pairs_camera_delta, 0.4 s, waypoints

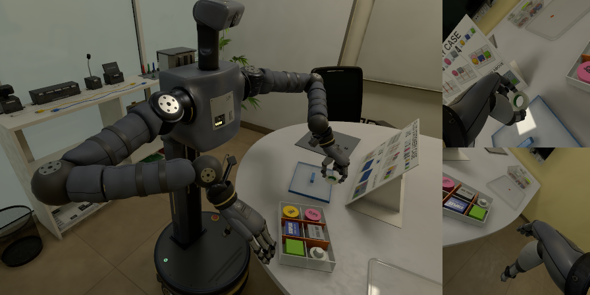R 64 237 633, -2 86 52, 90 24 -36, 96, tips 15 -12 123, 21 106 124, 4 106 125, -13 107 122, -28 104 102. L 436 118 991, -3 85 52, -83 -31 47, 27, tips 15 -18 124, 16 -75 125, 6 -44 63, -10 -42 56, -22 -42 51. Base. Camera 705, 2 -85 -52

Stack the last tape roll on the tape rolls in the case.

R: position x=+0 y=+0 z=+0 | L: position x=-43 y=+48 z=-82 rotation rx=-0.5 ry=+4.4 rz=+2.6 grip=-15 thumb thumb_x=+1 thumb_y=-12 thumb_z=-2 index index_x=+1 index_y=+13 index_z=-2 middle middle_x=+0 middle_y=+0 middle_z=+0 ring ring_x=+0 ring_y=+0 ring_z=+0 little little_x=+0 little_y=+0 little_z=+0 | base forward=+0 left=+0 turn_left=+0.0
